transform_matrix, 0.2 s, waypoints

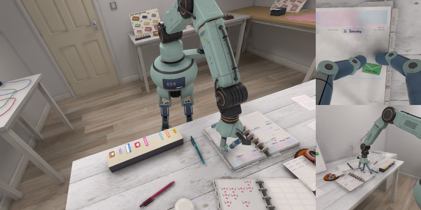R 534 212 787, 6 9 -99, -18 -98 -9, 80, tips 0 -12 146, 18 10 147, -96 55 128. Base. Camera 942 23 1353, -78 -14 -62, -6 99 -14
matrix: 0.982 -0.183 0.056 0.534 -0.187 -0.979 0.086 0.212 0.039 -0.095 -0.995 0.787; gripper: 0.080; thumb: 0.000 -0.012 0.146; index: 0.018 0.010 0.147; middle: -0.096 0.055 0.128
base: 0.000 0.000 0.000

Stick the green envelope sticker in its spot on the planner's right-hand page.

matrix: 0.995 -0.079 0.055 0.534 -0.082 -0.994 0.066 0.209 0.050 -0.071 -0.996 0.786; thumb: 0.000 -0.012 0.147; index: 0.017 0.010 0.147; middle: -0.098 0.057 0.126
